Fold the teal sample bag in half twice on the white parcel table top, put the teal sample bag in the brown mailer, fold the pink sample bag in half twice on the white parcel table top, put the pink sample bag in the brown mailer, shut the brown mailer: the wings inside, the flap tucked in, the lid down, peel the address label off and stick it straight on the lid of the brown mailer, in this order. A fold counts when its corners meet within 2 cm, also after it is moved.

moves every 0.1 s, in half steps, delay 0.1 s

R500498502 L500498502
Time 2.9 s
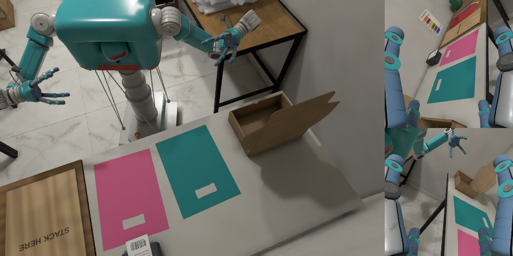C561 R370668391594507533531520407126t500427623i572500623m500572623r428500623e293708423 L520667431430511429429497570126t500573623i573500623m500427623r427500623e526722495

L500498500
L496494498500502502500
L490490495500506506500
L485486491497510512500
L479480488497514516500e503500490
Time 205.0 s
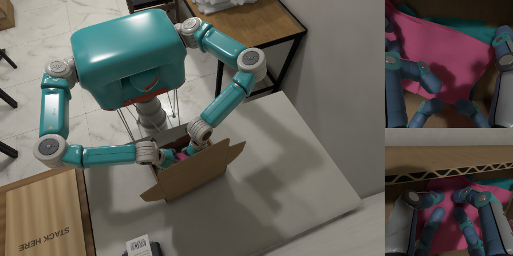C561 R474732338536591520591471470020t500483623i516500623m500517623r483500623e384669325 L498723338489599488527515595080t500574623i519500591m500481591r480500591e549653397

Rt500494503 L489484507505500514500
L494492504
L496496502500500502500
hold
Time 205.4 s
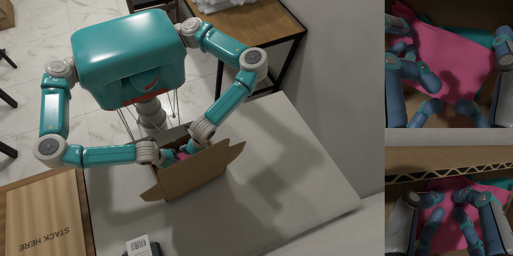C561 R474732338536591520591471470020t500484623i516500623m500517623r483500623e384669325 L496722338482598490526515596080t500574623i519500591m500481591r480500591e550654398

Rt500493502
hold
L500498500
L496502496492502497500
L492508493484502497500
L493512491482500497500e502498502
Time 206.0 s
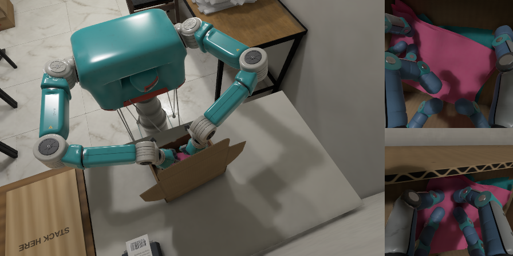C561 R474732338536591520591471470020t500483623i516500623m500517623r483500623e384669325 L496722338482598488526517595080t500574623i519500591m500481591r480500591e550654398

L494516494484500497500e500498500
Rr496500501 L496516496490500497500
L498514500
L500510500
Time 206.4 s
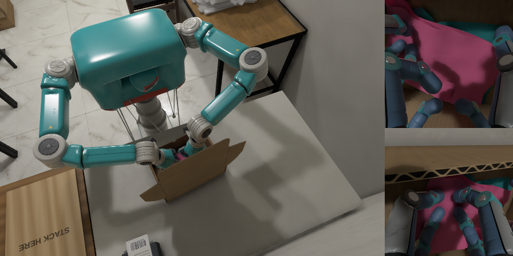C561 R474732338536591520591471470020t500483623i516500623m500517623r483500623e384669325 L495726336485596477527526593080t500574623i519500591m500481591r480500591e550654398

L500506500
hold
hold
hold
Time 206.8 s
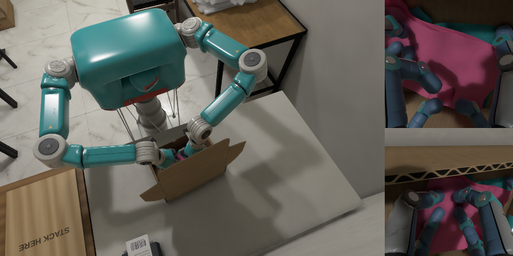C561 R474732338536591520591471470020t500483623i516500623m500517623r483500623e384669325 L495727336485596477527526593080t500574623i519500591m500481591r480500591e550655398

L502500502500500498500
L506500502500500496500
L508502501502498494500
L510504499503498492500
Rr497500502 L512504499503500492500
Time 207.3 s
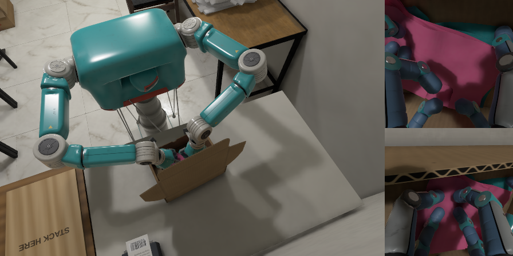C561 R474732338536591520591471470020t500483623i516500623m500517623r483500623e384669325 L496728336488597478527524593080t500574623i519500591m500481591r480500591e549655398

L512504499503500492500
L512504499503500492500
Rt500494502 L510502499503500492500
L508494499
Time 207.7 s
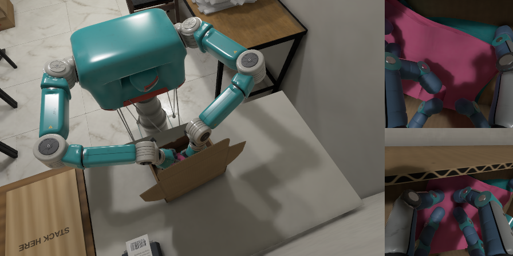C561 R474732338536591520591471470020t500483623i516500623m500517623r483500623e384669325 L498729336494598481528520594080t500574623i519500591m500481591r480500591e547654396

L506484500500500498500
Rt500495502 L501474510504500500500
Rr496500501 L496466520510500501500
L496462526514500501500
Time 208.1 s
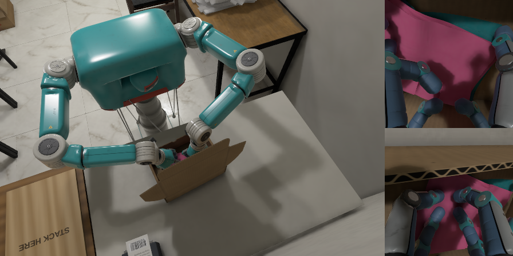C561 R474732338536591520591471470021t500483623i516500623m500517623r484500623e384669325 L500726336496599484528517595080t500574623i519500591m500481591r480500591e547652396

L496464528516500503500
L498472526514498503500
L499478518510500501500
L497486508506500500500
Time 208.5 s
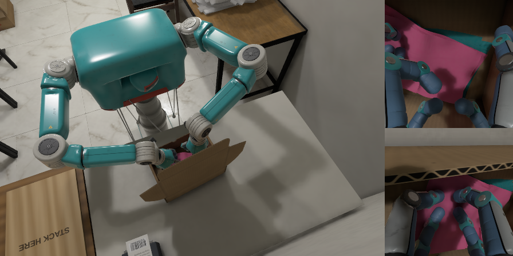C561 R474732338536591520591471470020t500483623i516500623m500517623r483500623e384669325 L499719342494600494527507596080t500574623i519500591m500481591r480500591e548649398

Rt500496503
L500498502
hold
Rt500495502
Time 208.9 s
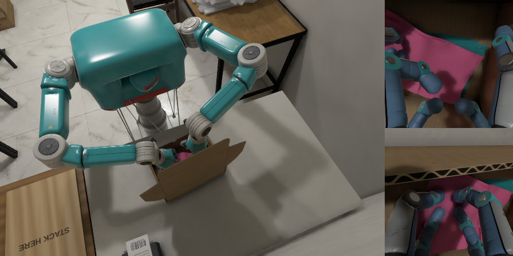C561 R474732338536591520591471470020t500484624i516500623m500517623r483500623e384669325 L498718343493600497527505596080t500574623i519500591m500481591r480500591e548649398

L500500498
L503504490494500498500
L505510482489500493500e494498496
Rt500494501 L510516473485500491500e491496493
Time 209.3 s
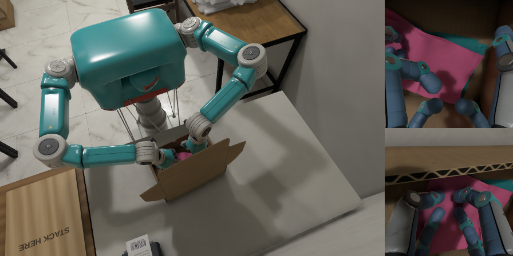C561 R474732338536591520591471470019t500484624i516500623m500517623r483500623e384669325 L499718342494600495527506596080t500574623i519500591m500481591r480500591e548649398

Re502498500 L511522465481500490500
L511524469483500491500
L508522479489500493500
L505522488494500498500
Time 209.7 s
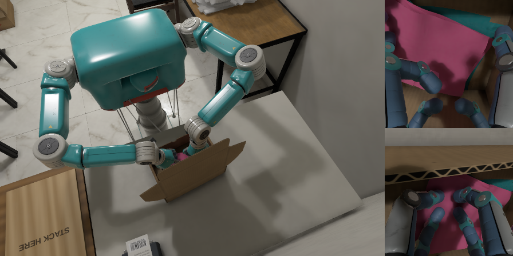C561 R474732338536591520591471470020t500483623i516500623m500517623r483500623e384668325 L501723335502599483528516595080t500574623i519500591m500481591r480500591e546649396

Rt500495502 L502522496
Rr497500502 L500518500
L500510500
hold
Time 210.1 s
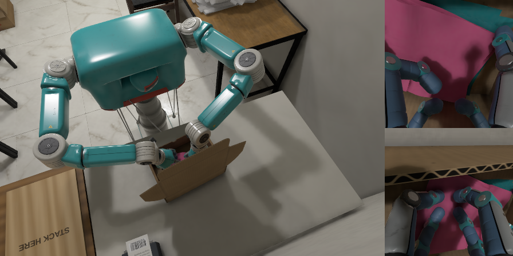C561 R474732338536591520591471470020t500483623i516500623m500517623r483500623e384668325 L502729333503598481528518594080t500574623i519500591m500481591r480500591e545652395

Rt500496502 L500500502
hold
hold
hold
Rr496500501 L500500500498500500500
hold
Rt500496502 L500500502
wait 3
L498500502
L496498502
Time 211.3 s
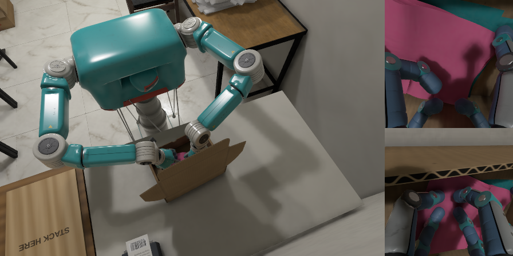C561 R474732338536591519591471470020t500484623i516500623m500517623r483500623e384668325 L502729333503598481528518594080t500574623i519500591m500481591r480500591e545652395

L492498501
L490498503498500502500
L490498503
L492496501498500502500
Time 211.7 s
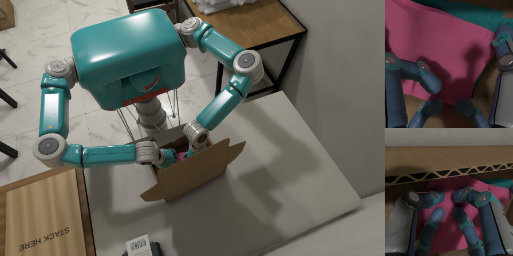C561 R474732338536591520591471470020t500484623i516500623m500517623r483500623e384668325 L501729334503598480528518594081t500575623i519500591m500481591r480500591e545652394

L494488502
L498478504500500502500
L499470514508500505500
L498468526513500507500
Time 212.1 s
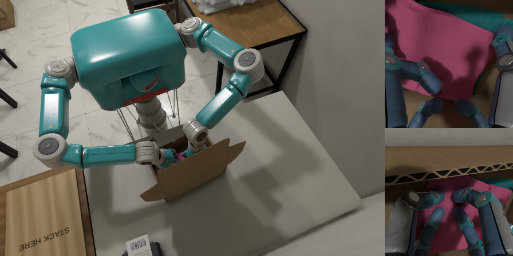C561 R474732338536591520591471470020t500484623i516500623m500517623r483500623e384668325 L500725335500598482528517595080t500574623i519500591m500481591r480500591e546651395

L495466532517500507500
L497468534519500508500
L498474528515500507500
Rr496500502 L498482520510500505500
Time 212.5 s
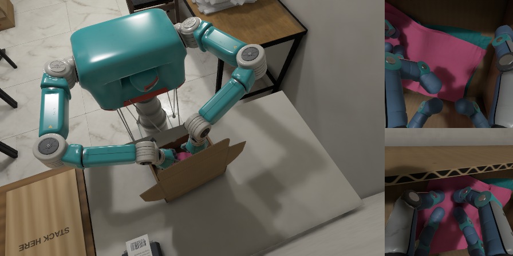C561 R474732338536591520591471470020t500484623i516500623m500517623r483500623e384668325 L499719341495600493527508596080t500574623i519500591m500481591r480500591e547649397

L497490510
Rt500495502 L498494502502500500500
hold
hold
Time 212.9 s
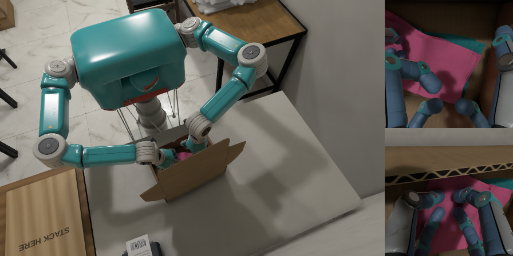C561 R474732338536591520591471470020t500484623i516500623m500517623r483500623e384668325 L498718343494600497527505596080t500574623i519500591m500481591r480500591e548648398

L500498502
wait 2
L496498496496500502500
L491498489489500507500
L485498483481500513500
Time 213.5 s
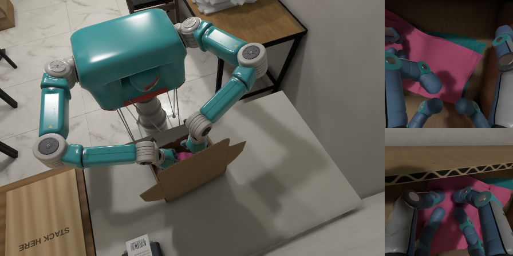C561 R474732338536591519591471470020t500484623i516500623m500517623r483500623e384668325 L498718343493600496527506596080t500574623i519500591m500481591r480500591e548648398

L480500476473502518500
L480508476470504520500
Rr496500501 L481518480470504520500e523524518
L485520487474502518500e521524516
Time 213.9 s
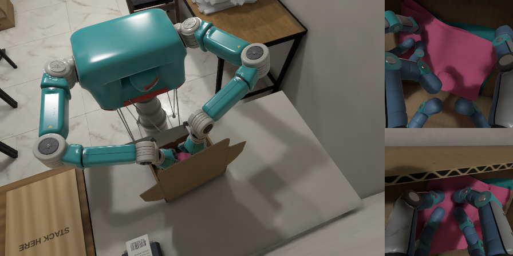C561 R474732338536591519591471470020t500484623i516500623m500517623r483500623e384668325 L494719338481596478527527593080t500574623i519500591m500481591r480500591e552652401

L491514491481502515500e515520513
L494506496489502507500
hold
L498498500
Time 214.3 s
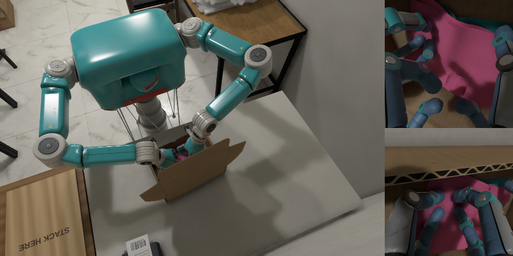C561 R474732338536591519591471470020t500484623i516500623m500517623r483500623e384668325 L492722335472589465525542587080t500574623i519500591m500481591r480500591e555655403

hold
hold
L500500502
L500502502
Rr497500502 L498504504500500502500
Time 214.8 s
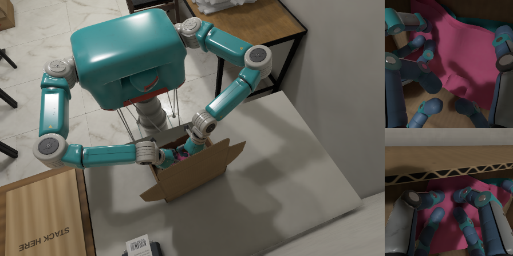C561 R474732338536591520591471470020t500484623i516500623m500517623r483500623e384668325 L492723335472589465525542587080t500574623i519500591m500481591r480500591e555656403

L498506504
L500506502
L500504500
L500502500
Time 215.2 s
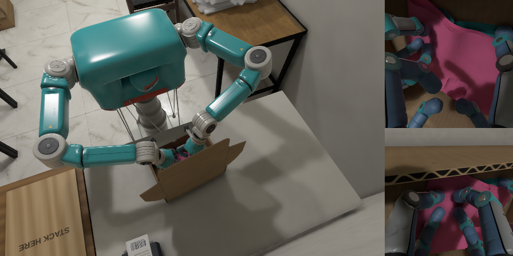C561 R474732338536591519591471470020t500483623i516500623m500517623r483500623e384668325 L492724335471589465524542587081t500575623i519500591m500481591r480500591e555657403

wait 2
L502500502
Rr496500501 L506500502
L510500503
L512500505
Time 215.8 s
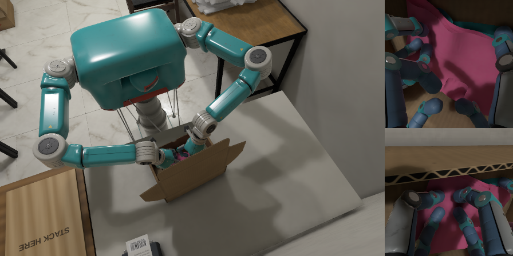C561 R474732338536591519591471470020t500483623i516500623m500517623r483500623e384668325 L492725335471589465524542587080t500574623i519500591m500481591r480500591e555657404

L512500505
L512502505
L510502505
L508502505
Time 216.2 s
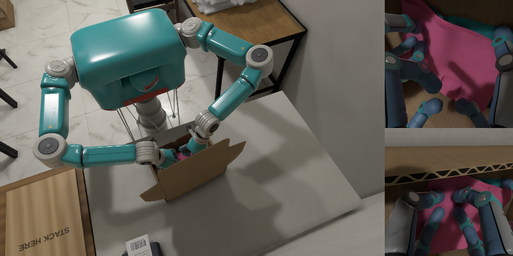C561 R474732338536591519591471470020t500483623i516500623m500517623r483500623e384668325 L494725336471589465524542587079t500573623i519500591m500481591r480500591e557657405

hold
hold
hold
Rt500496502 L502496502
L502492502
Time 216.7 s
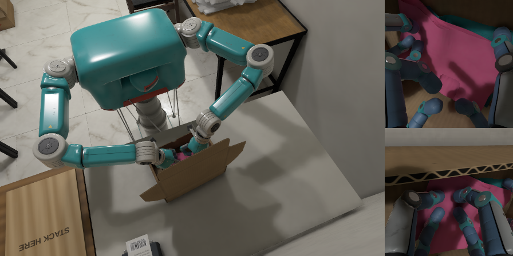C561 R474732338536591519591471470020t500484623i516500623m500517623r483500623e384668325 L495725336471589465524542587079t500572624i519500591m500481591r480500591e557657406

L502482502502500496500
L502474506509500493500
L503470512519498485500
L507472517528496480500
